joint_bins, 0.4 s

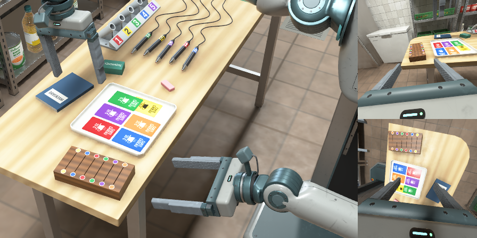R joints 44 99 -37 88 105 -99 -11, 386 -706 1029, 0 16 -99, 8 -98 -16, 114. L joints 65 -3 -87 89 -131 24 16, 509 -396 925, 10 -93 -34, -99 -10 0, 114. Torso joints 674. Camera 1133 -100 1789, -66 -29 -69, -44 90 4

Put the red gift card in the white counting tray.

done
